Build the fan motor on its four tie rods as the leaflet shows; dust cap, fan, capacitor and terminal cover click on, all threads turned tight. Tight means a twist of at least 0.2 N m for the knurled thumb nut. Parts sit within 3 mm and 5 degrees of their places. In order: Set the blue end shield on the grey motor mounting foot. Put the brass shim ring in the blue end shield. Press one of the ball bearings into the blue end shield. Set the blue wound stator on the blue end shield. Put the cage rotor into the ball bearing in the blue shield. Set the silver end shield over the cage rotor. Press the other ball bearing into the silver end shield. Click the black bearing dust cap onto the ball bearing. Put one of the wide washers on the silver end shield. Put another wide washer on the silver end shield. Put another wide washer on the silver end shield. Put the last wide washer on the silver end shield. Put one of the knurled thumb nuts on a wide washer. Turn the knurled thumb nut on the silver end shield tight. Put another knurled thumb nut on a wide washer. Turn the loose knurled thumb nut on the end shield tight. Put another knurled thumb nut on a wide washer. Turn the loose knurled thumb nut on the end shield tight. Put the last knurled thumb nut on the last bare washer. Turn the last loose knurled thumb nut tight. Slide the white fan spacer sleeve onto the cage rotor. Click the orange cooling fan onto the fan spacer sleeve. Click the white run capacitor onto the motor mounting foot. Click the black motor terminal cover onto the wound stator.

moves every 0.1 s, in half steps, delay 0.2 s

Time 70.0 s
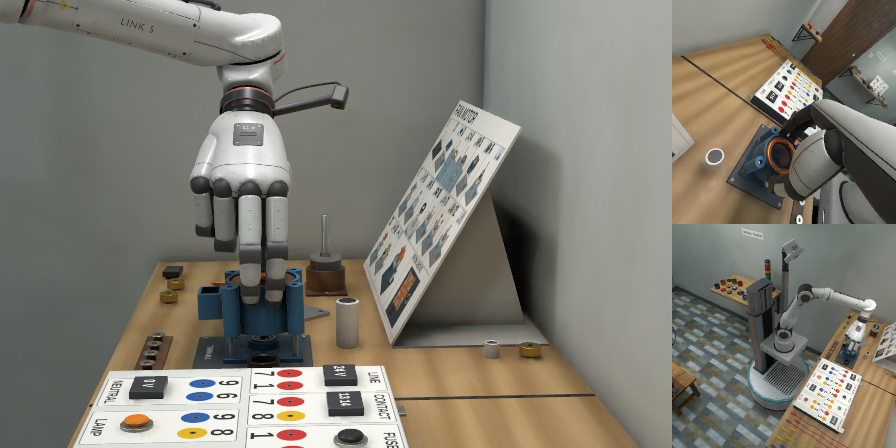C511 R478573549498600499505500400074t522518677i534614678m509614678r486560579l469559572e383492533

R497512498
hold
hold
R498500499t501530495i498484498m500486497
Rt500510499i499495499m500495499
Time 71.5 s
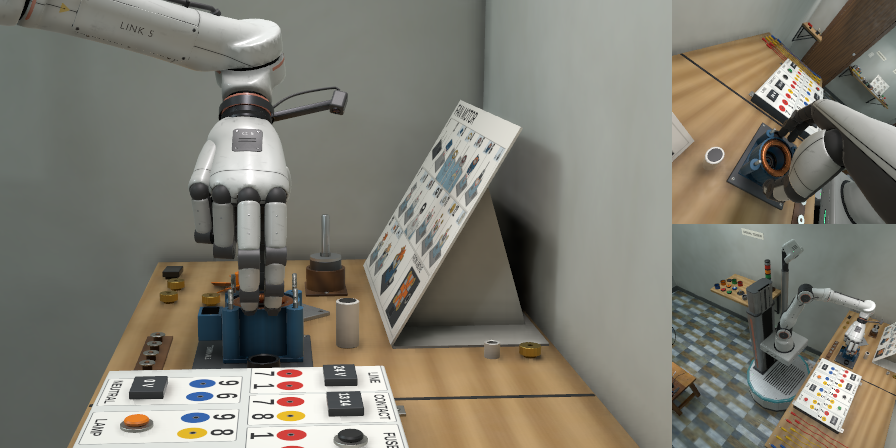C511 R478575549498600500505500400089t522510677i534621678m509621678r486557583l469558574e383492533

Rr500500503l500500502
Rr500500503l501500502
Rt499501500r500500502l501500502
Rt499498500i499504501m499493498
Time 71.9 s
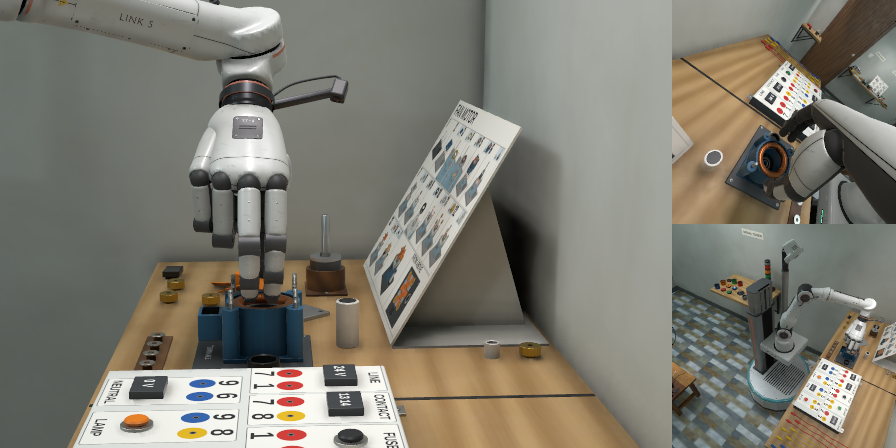C511 R478571549498600500505500400087t522512677i533621678m509620678r486557589l469556580e383492533

Rt499489501i495513501m498470486r500500501l500499502
Rt500479500i492520500m499452460r500500501
Rt500477499i491520498m501456440r500500502l500500502
Rt500484498i493513497m504476454
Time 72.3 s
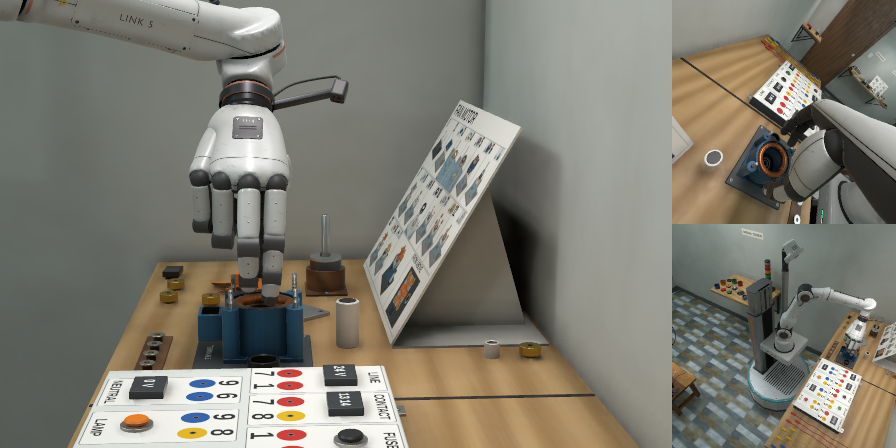C511 R478571549498600499505500400088t521504677i530631679m506597667r486557592l470555583e383492533

Rm501492479
Rm500497490
Rm500500493
Rm500501495
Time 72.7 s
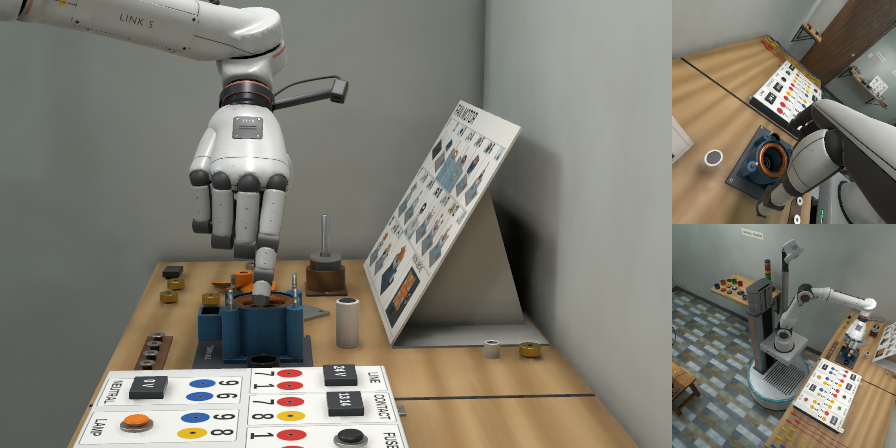C511 R478571549498600499505500400099t521484675i522648676m509561612r486557594l469556584e383492533

hold
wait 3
R499488502500496500500t501502501i500492502
R499480504500492500500t500508502i500486502
R501472513500488500500t500512501i500484501
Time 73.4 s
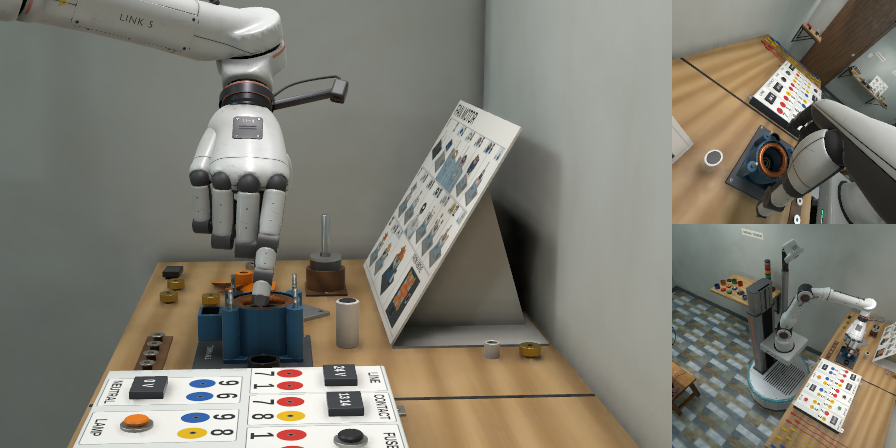C511 R478571549498600499505500400100t521484675i521648676m509562606r486557594l469556584e383492533

R504470522500484500500t500513501i500489500
R506470533500482500500i500489500
R508474542501480498500i500488500
R510476546501480498500t500503498i500489500
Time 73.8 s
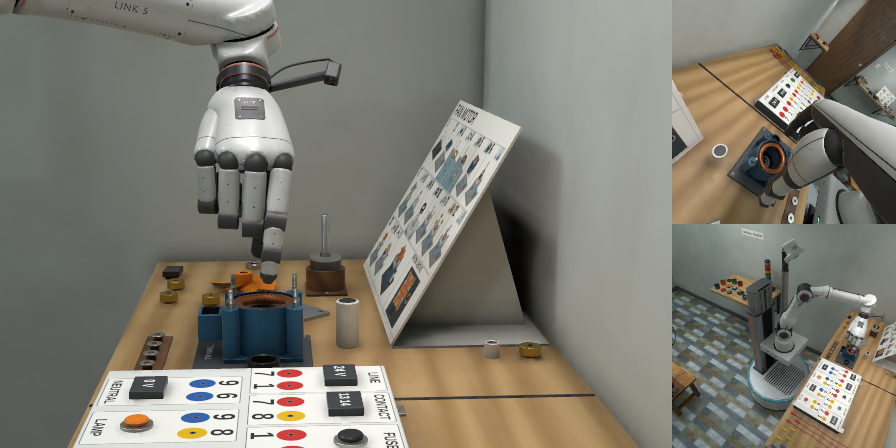C511 R479565553498600499515499401075t521499679i521629678m509562606r486557594l469556584e382492533

R509478547501478498500t500509499i500489500
R510482548501478498500t500511500i500488500
R509482550501480498500t500512500i500488500
R509484550503480499500t500512500i500488500
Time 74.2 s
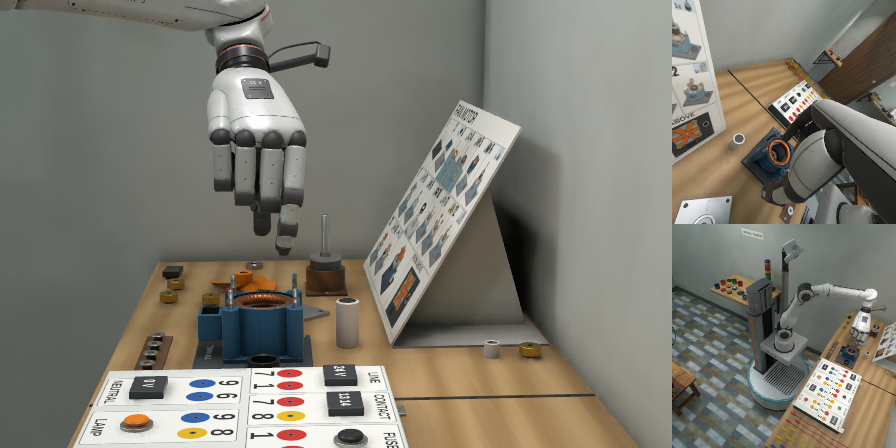C511 R481561563499600499531499405060t522507677i522613678m509562606r486557594l469556584e382492535

R509486550503478499500t500511500i500487500
R512486550501478498500t500511500i500487500
R511488551501478498500t500511500i500494500
R511488551503478499500t500511500i500494500
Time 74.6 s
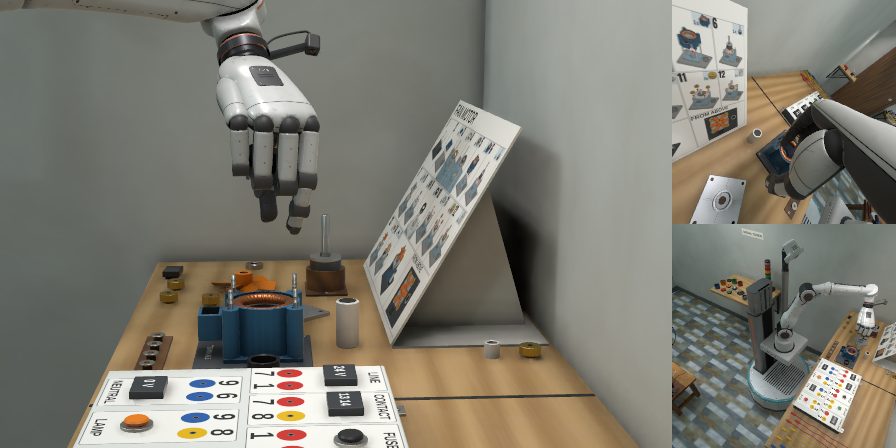C511 R483558575499600499545499411037t521521677i522597678m509562606r486557594l469556584e383494539

R509488550503478499500t500511500
R509488550501478498500t500512500
R510490553502478497500t500501500i500498499
R510490553504480498500t500504499i501494498m500500498r500500498l501500499
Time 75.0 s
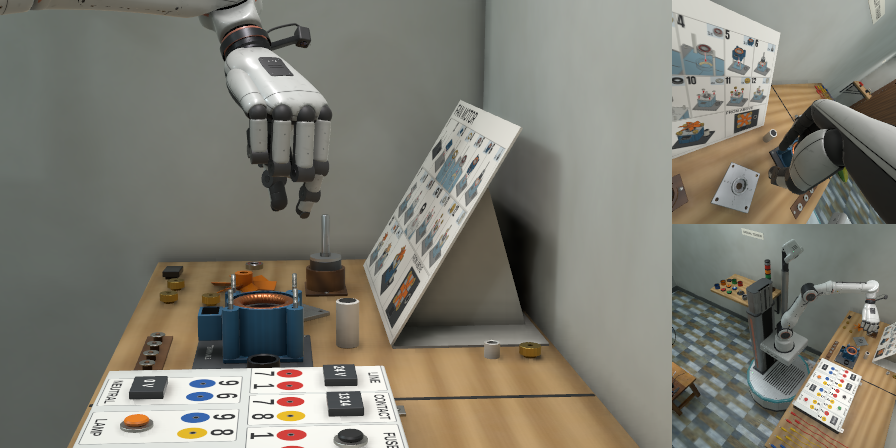C511 R486555586499600498559499420019t522535677i522589679m509562606r486557594l469556584e385495543

R510492548503480499500t500504500i500501500m499500500r499500500l501500500
R509492550503478499500t500505499i500498499m500500499
R511492551501478498500t501509498i501493498m500500496r500501497l500501497
R511492551502478497500t500501500i499503500m500500501r500500501l500500501
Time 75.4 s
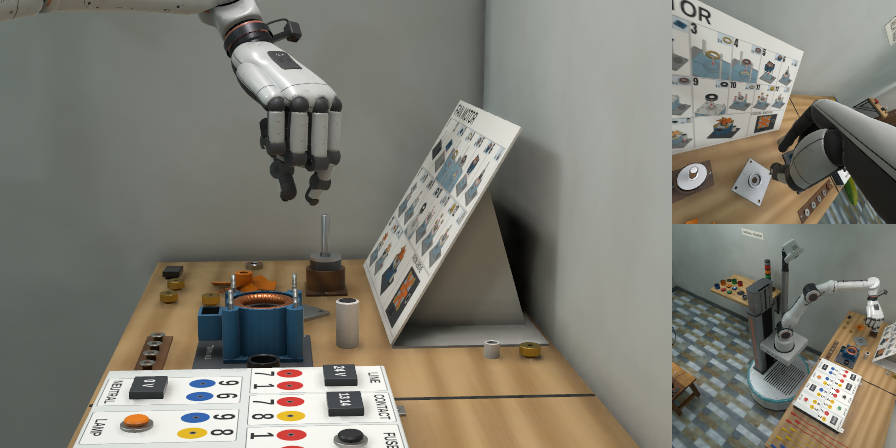C511 R488554597499600499570499428012t522541676i523586677m509562605r486557593l470556584e387497547

R511494551504478498500t500501500i500501500m500500501r500500501l500500501
R511494551503478499500t500506499i500496499m500500498r500500498l500500498
R511496551503480499500t501513496i502487496m500500495r500500496l501501496
R511498551503480499500i501490497m500500495r500500496
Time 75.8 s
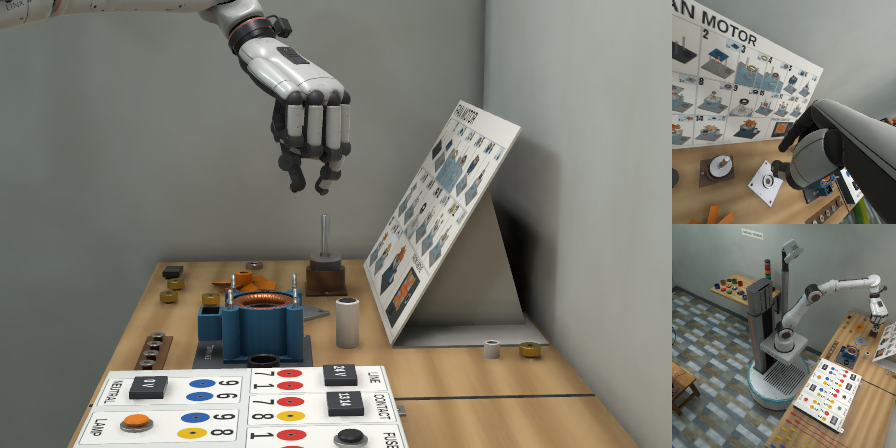C511 R491553610500600499582500443007t522545676i523585677m509562605r486557593l470556584e389500551

R508502552504478498500t499492502i498511503m500500503r500500503l500500503
R509506550502478497500t498488504m500500503r500500503l500500502
R510510546503480499500m500500503r500500503l500500502
R508518537503482499500m500500502r500500502l501499501
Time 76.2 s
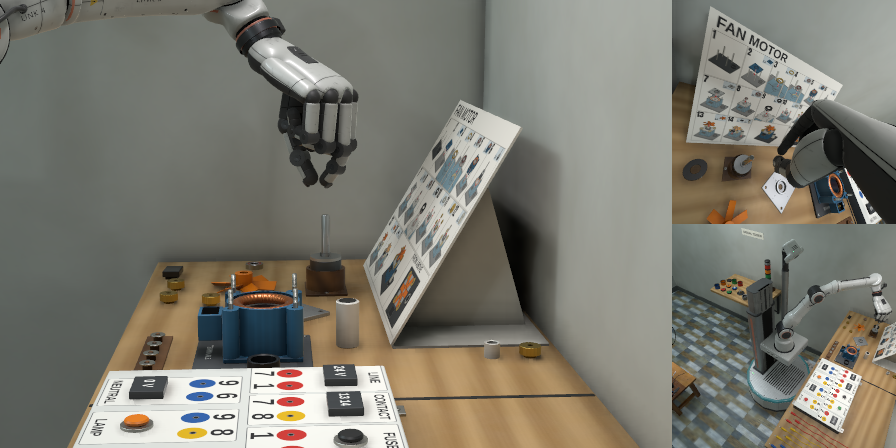C511 R493553620500600499589500455000t523554673i523578675m509562601r486557590l470556581e391503556

R505524525503486499500
R501528513504490498500l500499501
R501532503503494499500
R499530497
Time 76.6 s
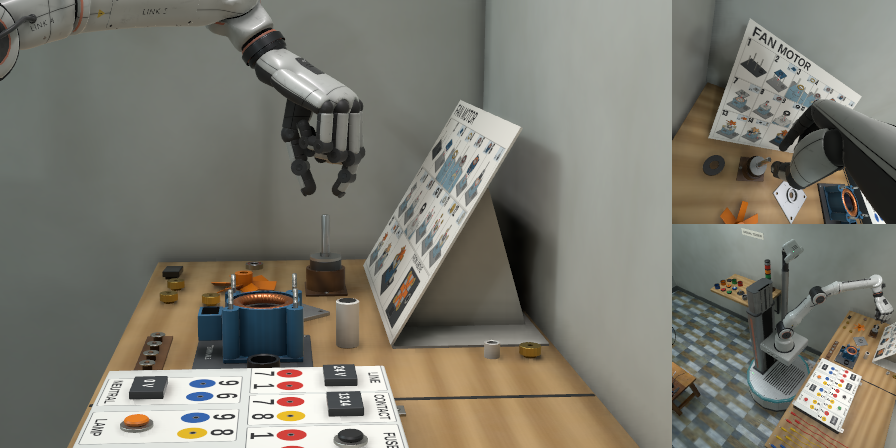C511 R495557629500600500594500467011t521544677i522589678m509562605r486557594l470556584e393506559

R498528496501500498500
R497520498
R498512499
R498506499
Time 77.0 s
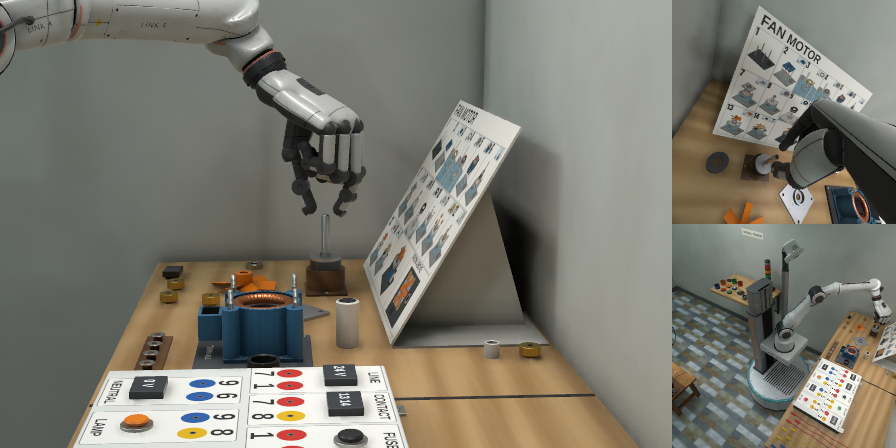C511 R495565629501600501595500470011t521544677i522589678m509562605r486557594l469555584e392505558

hold
hold
hold
hold
R499508497
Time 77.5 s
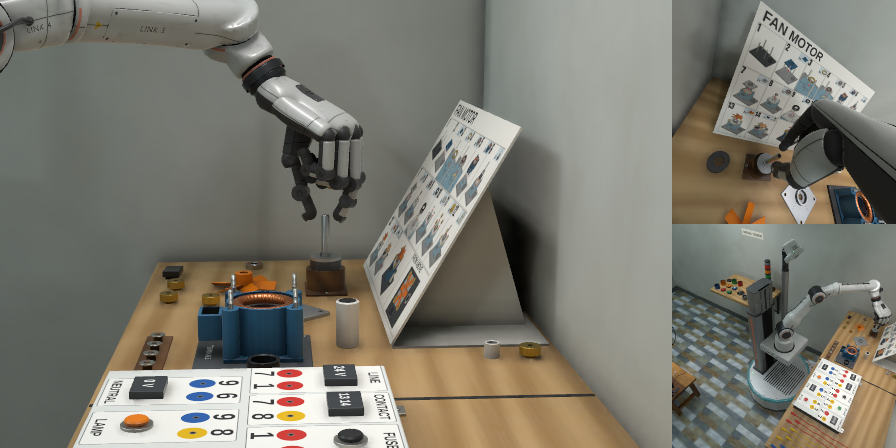C511 R495566630501600501595499470011t521544677i522589678m509562605r486557594l469555584e392505557

R499520497500498500500
R498524499
R498518499
R497508498
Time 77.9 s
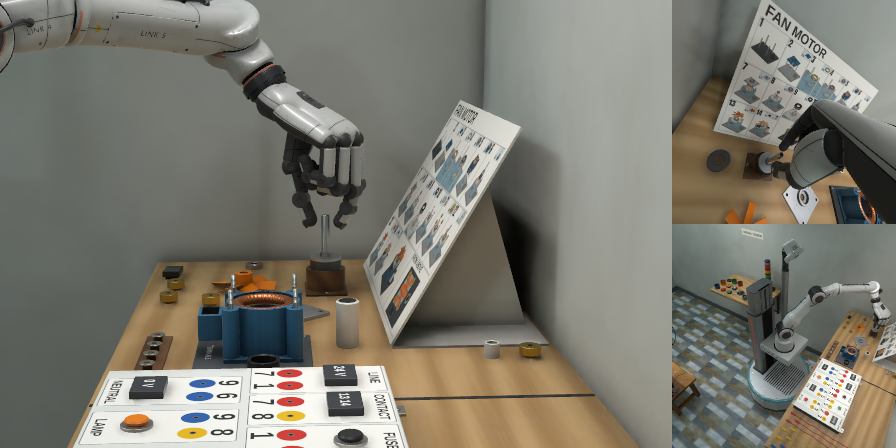C511 R495569629501600501595499470011t521544677i522589678m509562605r486557594l469555584e392505557

hold
R498496499
Rt500503500i500498500
Rt500505500i500496500
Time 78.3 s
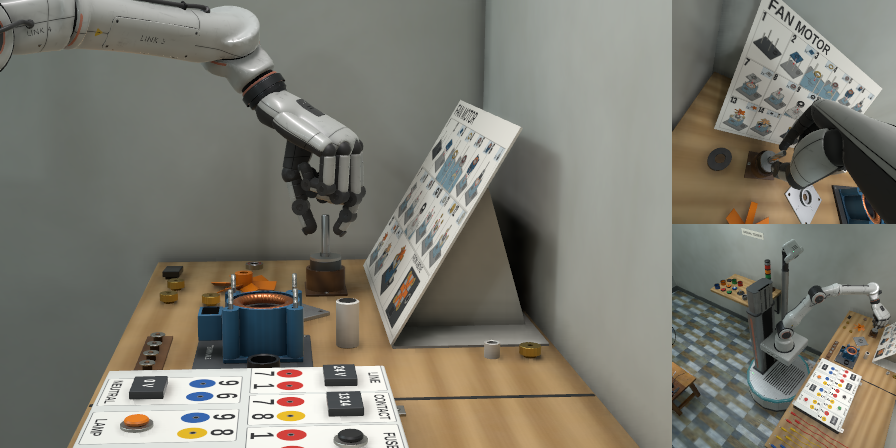C511 R495571629501600501596499470011t521544677i522589678m509562605r486557594l469555584e392505557

Rt500505500i500496500
Rt500505500i500496500
Rt500505500i500496500
Rt500505500i500495500
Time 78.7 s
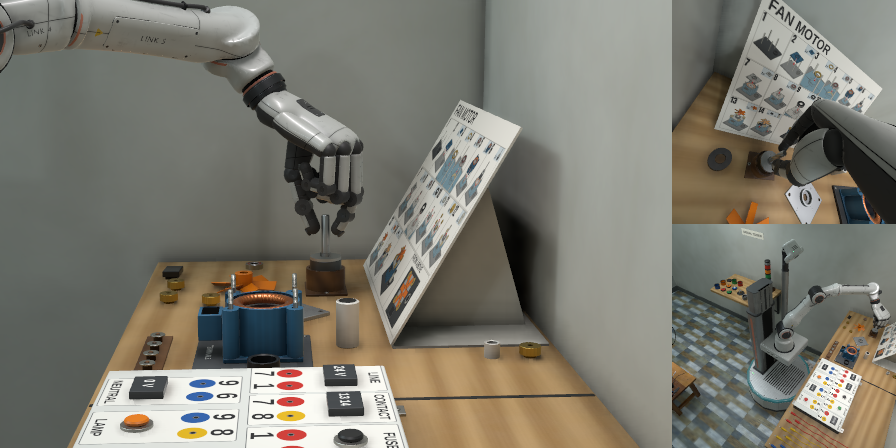C511 R495571630501600501596499470004t521549677i522585678m509562605r486557594l469555584e392505557

Rt500505500i500495500
Rt500503499i500497499
Rt501509497i501492497m500499497r500500497l501501498
Rt502515495i503486495m500499495r500500496l501501496
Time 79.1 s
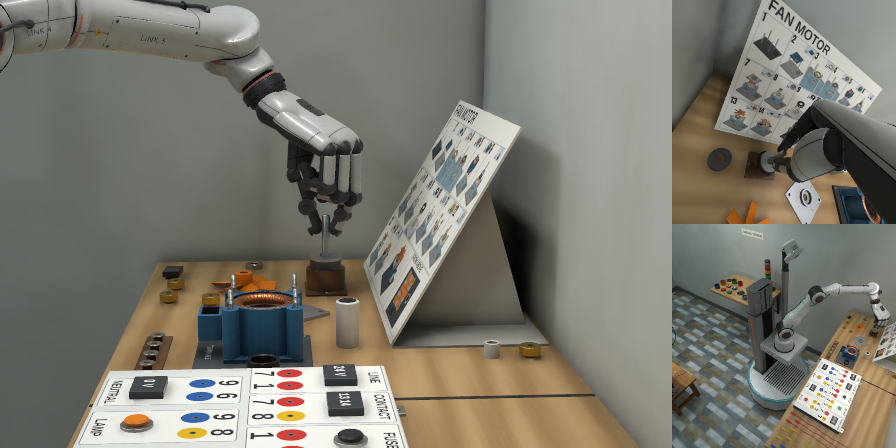C511 R495571630501600501596499470000t521552677i522582679m509562605r486557594l469555584e392505557

Rt502516494i503485494r500500496
Rt502516494i503484494m500500495r500500496l501501496
Rt501516495m500500496r500500496l501501497
Rm500500496r500501496l501501497
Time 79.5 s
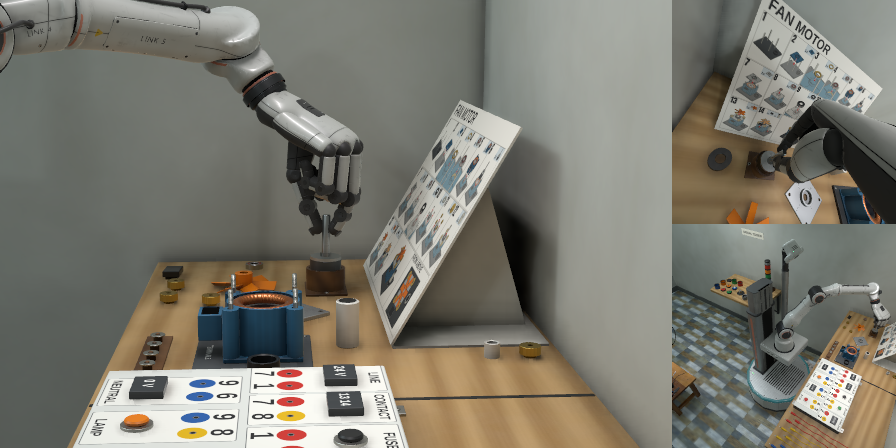C511 R495571630501600501596499470000t522554676i523581678m509562600r486557590l470556581e392505557

Rm500500496r500501496l500501497
Rm500500496r500501496l500501497
Rm500500496r499501496l500501497
R498490499t502516495m500501496r499501496l500501497
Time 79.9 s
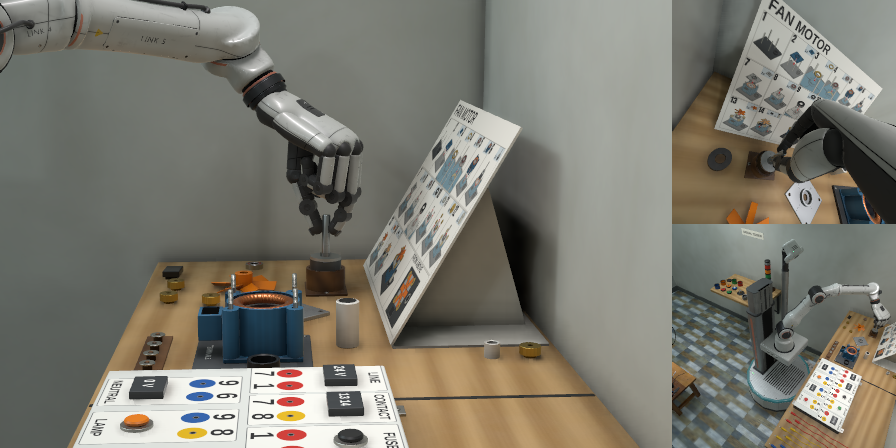C511 R495571630501600501596499470000t521554676i523581678m509562595r486558585l470558576e392505557

R498474499
R499456497m500502498r500502498
R498442496
R497440491
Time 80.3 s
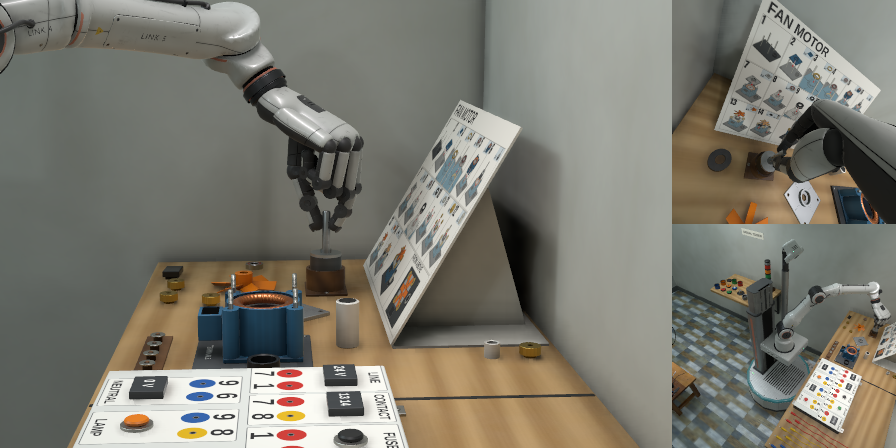C511 R495569630501600501595500470000t521554677i524581678m509563590r486559580l469559573e392505557

R493450478
R490462459
R486468436
R481470419
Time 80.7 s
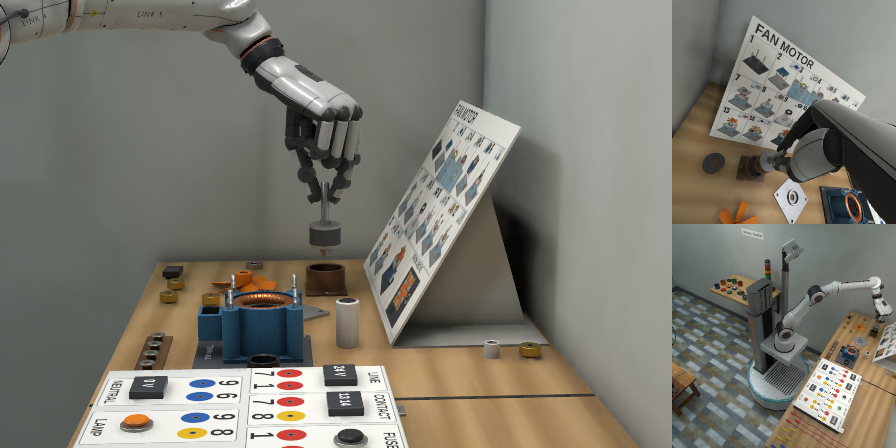C511 R495558627501600501596499470000t522554677i524581678m509564590r486560580l469559573e391504556

R477474404
R476476398
R475478395
R474478397499500502500
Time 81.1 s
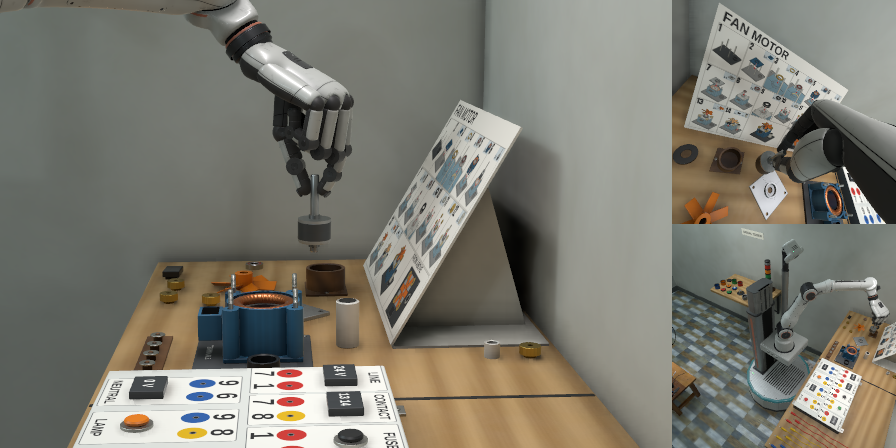C511 R491554609501600501596499471000t521553677i524581678m509564590r486560580l469559573e383495544

R475480395
R475482395
R475484395
R477484396
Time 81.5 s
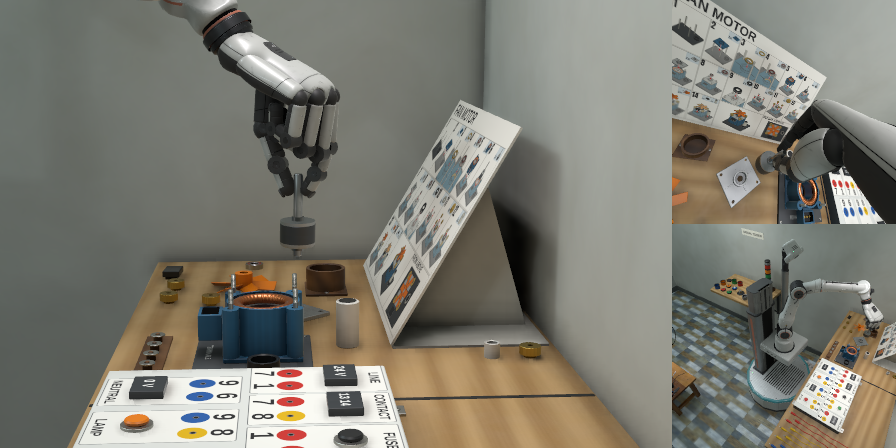C511 R486550586501600501596500471000t521553677i524581678m509564590r486560580l469559573e371489530

R477486396
R477488399
R479492408
R483498427
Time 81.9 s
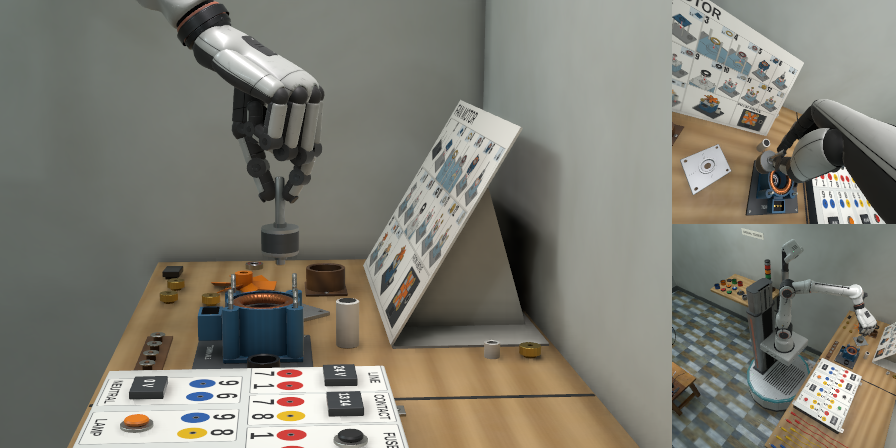C511 R482548564501600501596500471000t521553677i524581678m509564590r486560580l469559573e359486519

R488508448
R494514467
R496518485
R498512496
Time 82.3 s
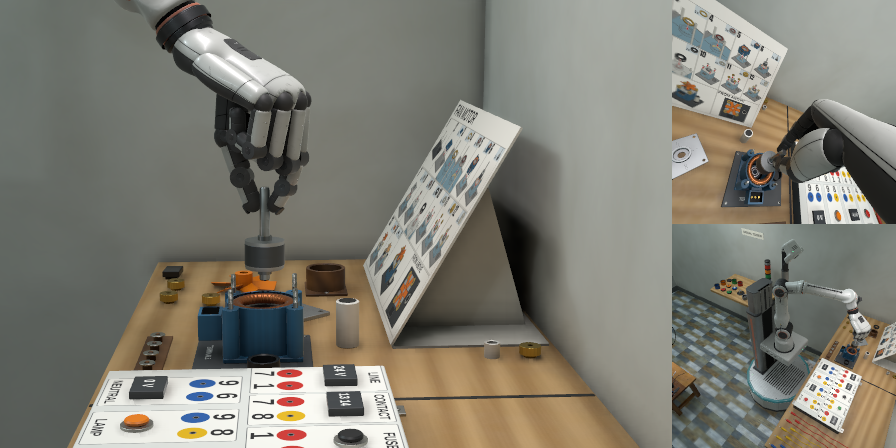C511 R478550549500600501596500471000t521553677i524581678m509564590r486560580l469559573e349487515

hold
hold
Rt503516494m500500499r499501499
hold
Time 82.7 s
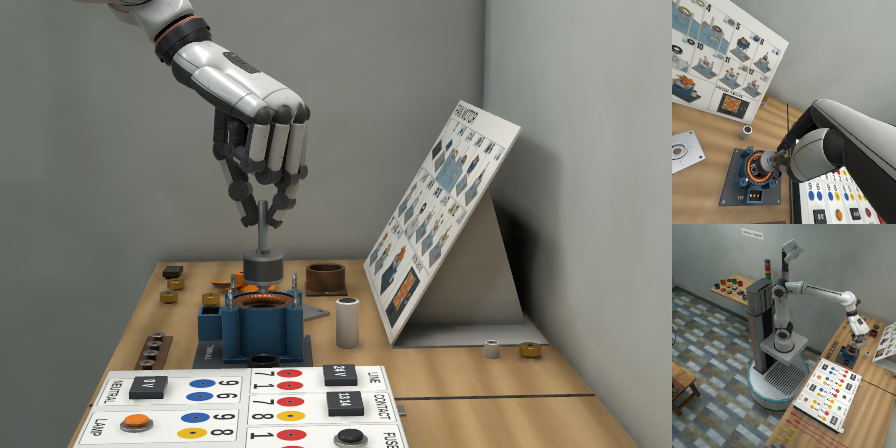C511 R478552548500600501596500471000t521553677i524581678m509564590r486560580l469559573e349487515

hold
hold
R498510499
R498524499
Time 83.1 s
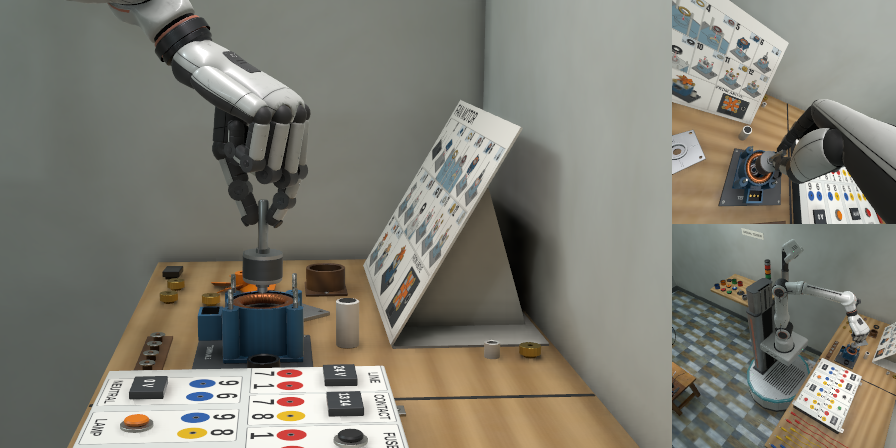C511 R478552549500600500596500471000t522553676i524581678m509564589r485560579l469559572e349487515

R498530499
R498530499
R498534499
R498536499
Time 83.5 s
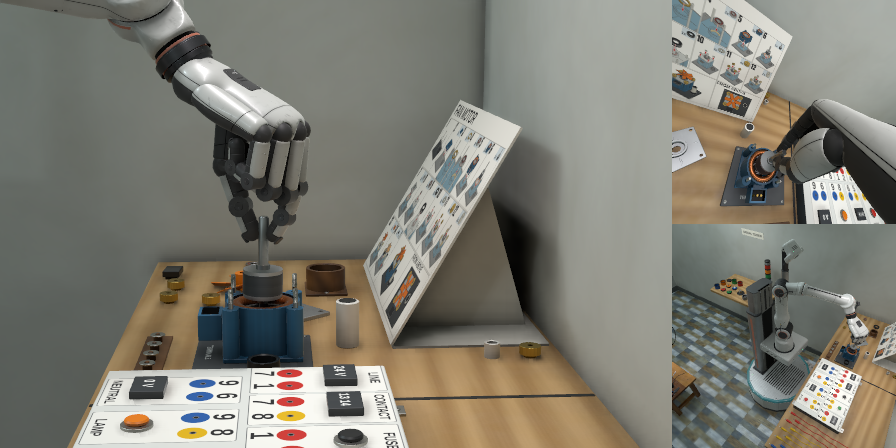C511 R478558549500600500596500471000t522553676i524581678m509564589r485560579l469559572e349487515

R498530499
R498520499
R497514498501500498500
R497510498
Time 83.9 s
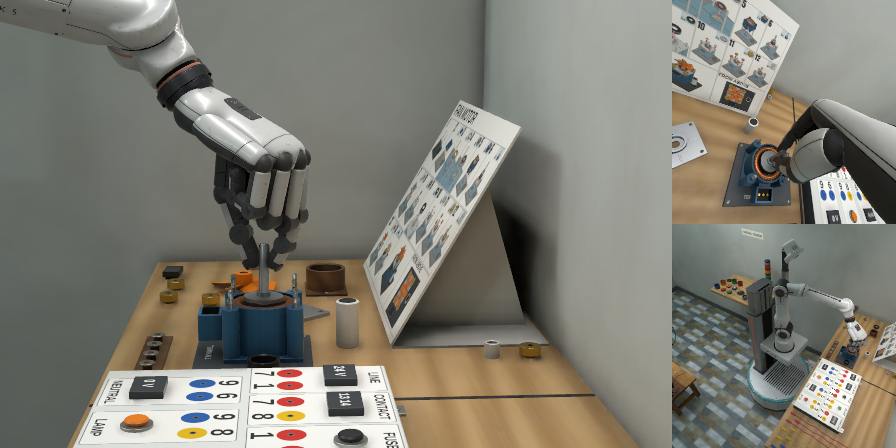C511 R478566549500600500596500471000t522553676i524581678m509564589r485560579l469559572e350487515

R498504499
R498500499
hold
hold
R498502499t502508498i501492498
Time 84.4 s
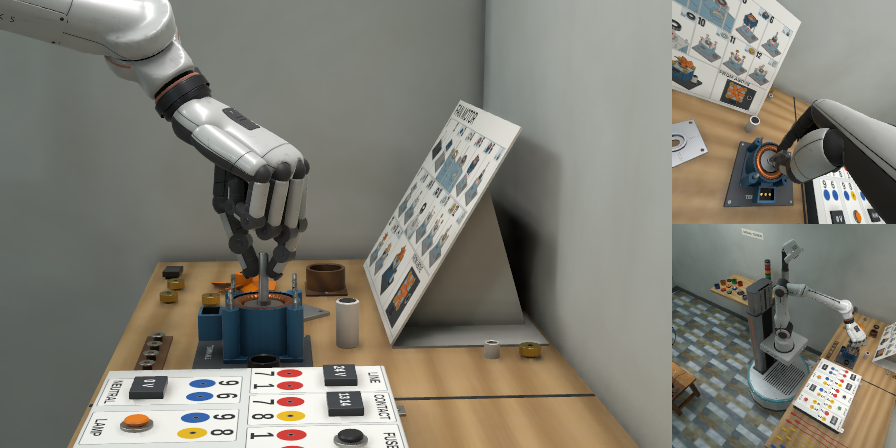C511 R478568549501600501596499471000t522554676i524581678m509564589r485560579l469559572e350487515

R498500499t500501500i500499500
Rt500499500i500501500
Rt500499500i500502500
Rt500498499i500502499
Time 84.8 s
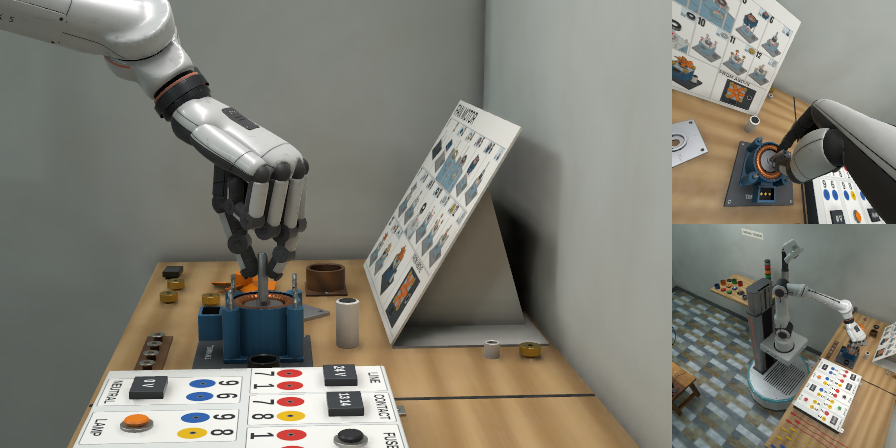C511 R478568549501600501596499471000t522552677i523581678m509564589r485560579l469559572e350487515

R500496500t500498500i499502500
R500484500t500494500i499505500m500498506r500500504l501498503
R499472497i499504500m500499506r500498505l501496505
R499460497m499498511r501496506l500499506
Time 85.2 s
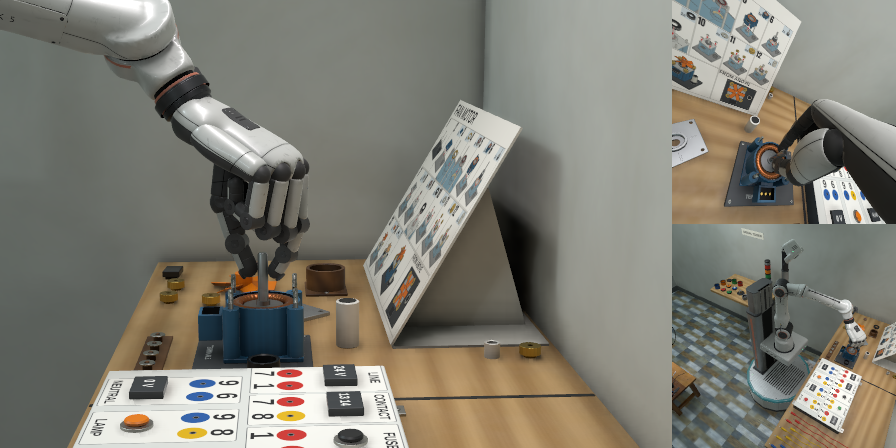C511 R478567549501600501596499470003t521550676i523584678m509564589r485560580l469559573e350487515

R498454499i499501500m499500506r500498507l500499504
R498462499m500501505r500499506
R500472500m500500503r500500506l501500502
R498486499m500500503r500500503l501501504
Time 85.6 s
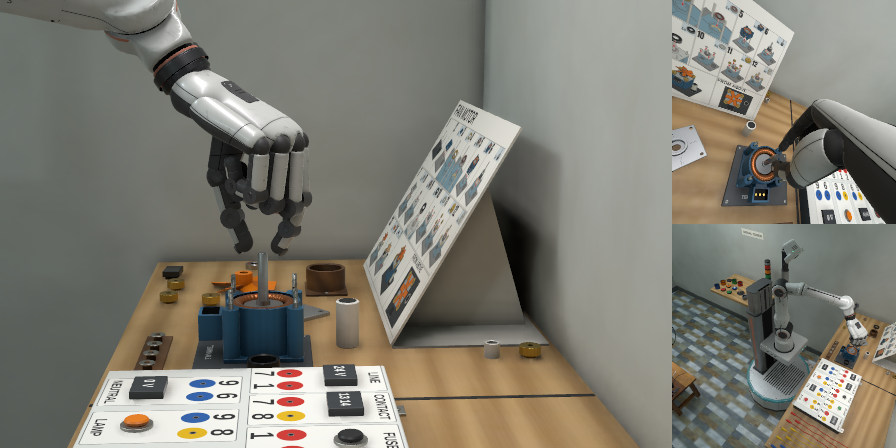C511 R478559549501600501596499470009t521545676i522588678m509562599r486557588l469556579e349487515

Rm500500503r500500503l501500502
R499500497m500500503l500500502
Rl500499502
hold
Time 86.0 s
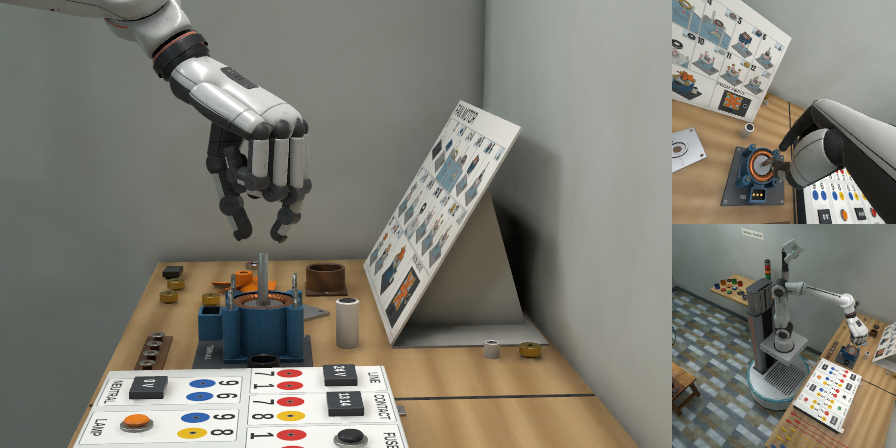C511 R478557549501600501596499471009t521545676i522588678m509562603r486557593l470556582e348487515

hold
hold
R500500500l501500500
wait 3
Rt500498501i500503501
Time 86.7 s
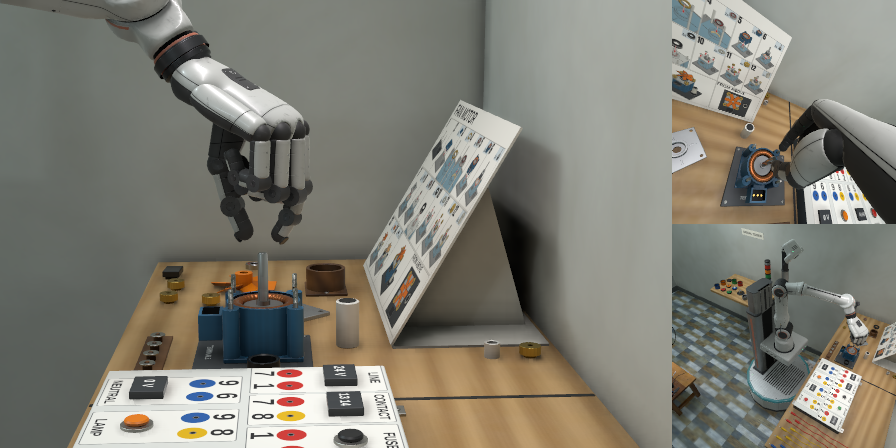C511 R478557549501600501596499471009t521545676i522588678m509562605r486557594l470556584e349487515

Rt499485503i498517503
Rt499465504i498538503
Rt500451499i499547498
Rt501457495i501539495
hold
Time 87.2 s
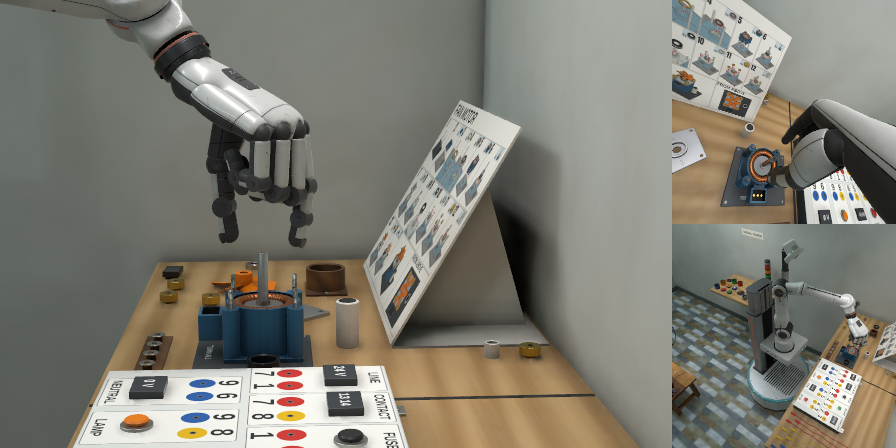C511 R478557549501600501596499471051t520518681i520619682m509562605r486557594l470556584e349487515

hold
hold
hold
hold
hold
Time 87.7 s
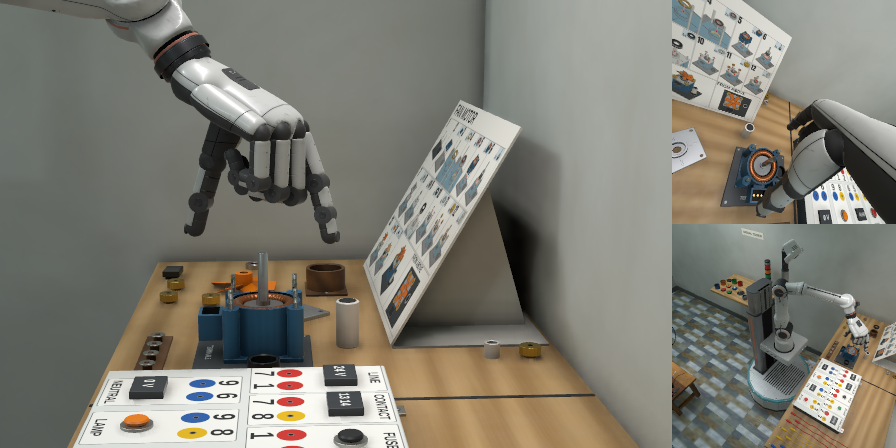C511 R478557549501600501596499471099t521485675i521648676m509562605r486557594l470556584e349487515

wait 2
R499502504500502500500t500506502i500493502
R499506512t500512501i500486502
R501510516500502500500t500515501i500483501
R501510516500502500500t500511500i500488500
R501512520500504500500t500510500i500490500
R500516524500504500500t500512500i500488500
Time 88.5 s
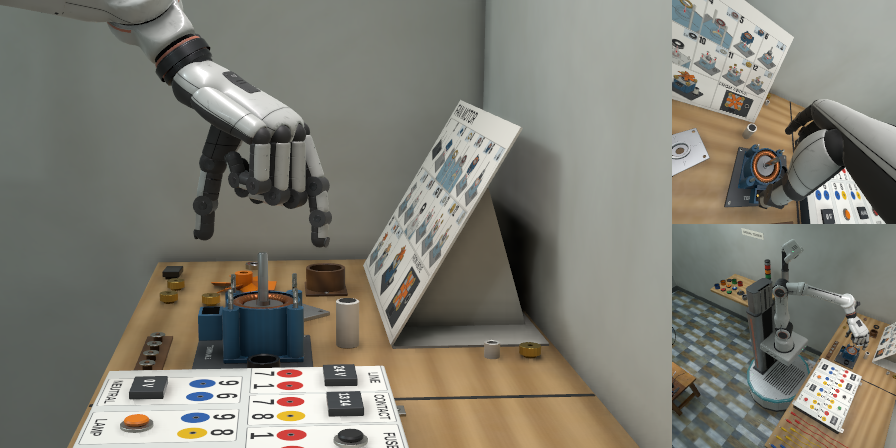C511 R478558550501600501595499470083t522494677i521636678m509562605r486557594l470556584e350487515

R502518528500504500500t500511500i500488500
R503518534500506500500t500510500i500489496
R502520536500506500500t500509499i500488487
R502522536500506500500t500509495i502488479
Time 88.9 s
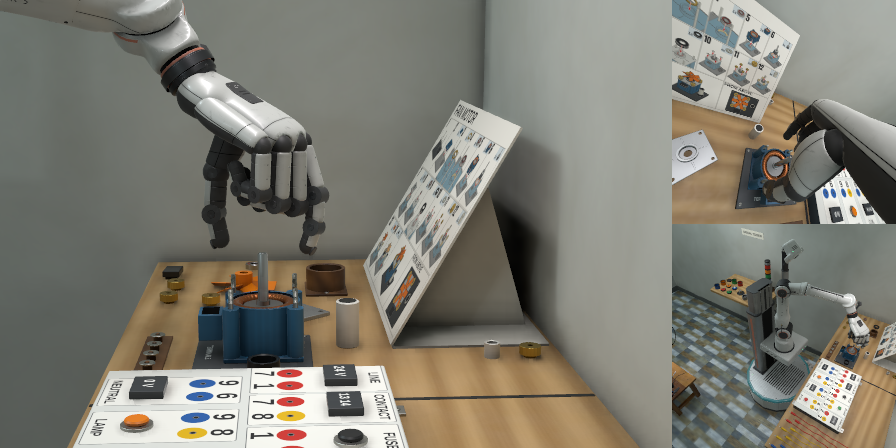C511 R479562556501600501594499466058t522511677i521618678m509562605r486557594l470556584e353486517

R504520537501506498500t500509489i502490484
R504520537501506498500t501509483i501497493
R502520536502506501500t500504491i501498499
R502522536502504501500t501505490i500499500
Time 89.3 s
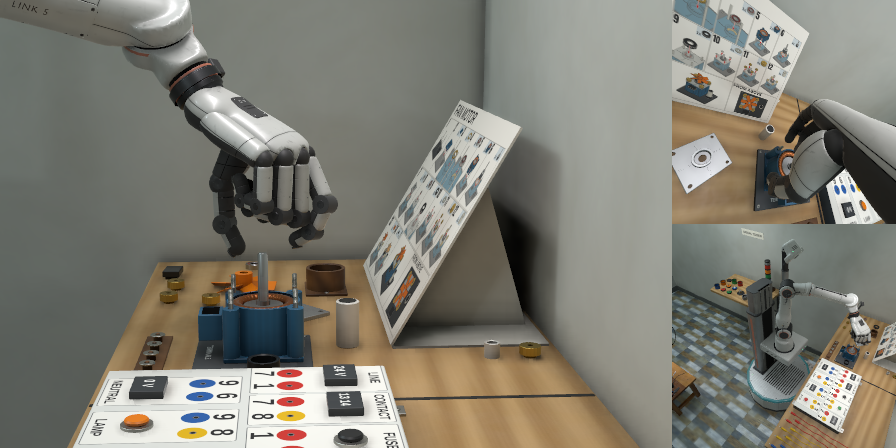C511 R480566565501600500592499462036t522524671i523601657m509562605r486557594l470555584e359486520

R502520536500504500500t501505494
R502520536500506500500t501504495
R504518537500506500500t500501500
R504518537503506499500t500502502i501495499m500500499r500501498l500500499
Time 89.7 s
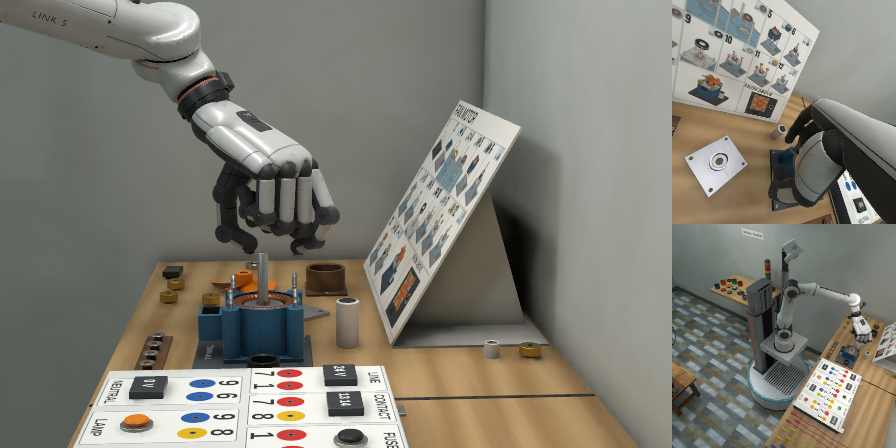C511 R480571573501600500591499458027t523532656i523599656m509562605r486557594l470555584e364487524

R501518537503506499500t500500499i500499500m500500501r500501500l500500501
R501518537500504500500t500502498i500497499m499500500r500500499l501500500
R504518537500504500500t500501498i499502500m500500501r500500501l500500501
R504520537500506500500
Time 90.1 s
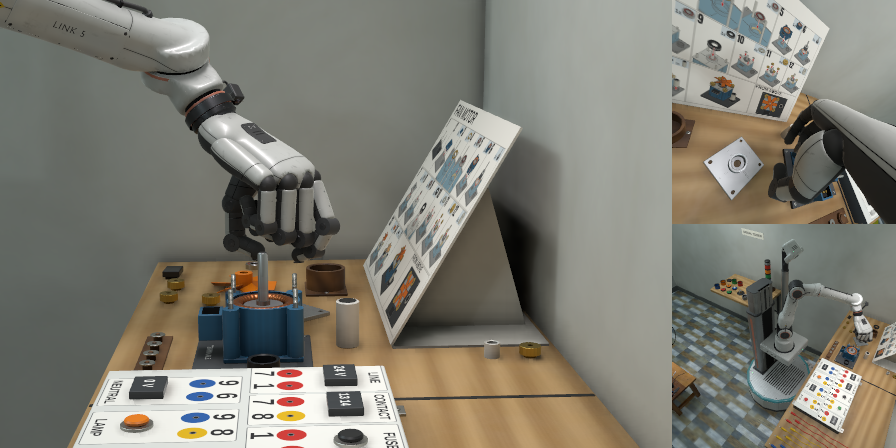C511 R481576581501600501589500454024t523534656i524596656m509562605r486557593l470556584e370488529

R502518536500506500500
R502520533503506499500i500501500
R501522530503506499500
R501522527500504500500
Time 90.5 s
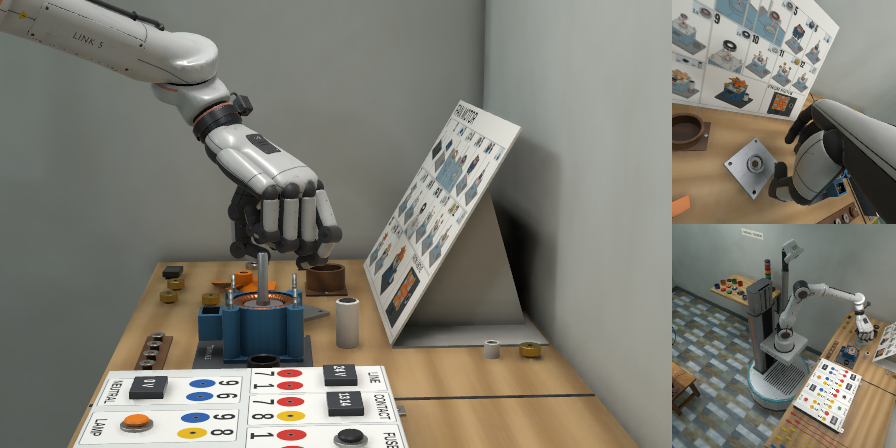C511 R482580590501600500587499450023t523535654i524598656m509562606r486557594l469555585e375490535

R501520523500504500500
R500520514
R500518507501502498500
R499516502
